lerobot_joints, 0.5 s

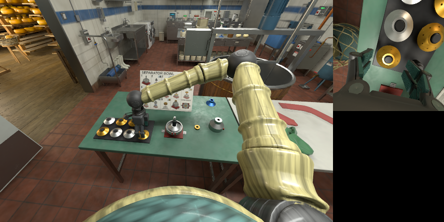R joints 106 30 67 117 96 71 14, 616 -9 75, -1 0 -100, 93 -36 -1, 84. Torso joints 599. Head -16 42. Camera 130 -24 654, 71 -20 -68, -28 -96 0
{"j1.pos": 105.8, "j2.pos": 30.3, "j3.pos": 67.1, "j4.pos": 116.7, "j5.pos": 96.3, "j6.pos": 70.9, "j7.pos": 13.8, "grip.pos": 75, "t1.pos": 599.4, "pan.pos": -16.1, "tilt.pos": 42.5}

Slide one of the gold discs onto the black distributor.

{"j1.pos": 104.2, "j2.pos": 29.7, "j3.pos": 65.7, "j4.pos": 116.2, "j5.pos": 94.3, "j6.pos": 69.4, "j7.pos": 14.3, "grip.pos": 75, "t1.pos": 599.4, "pan.pos": -16.0, "tilt.pos": 42.5}
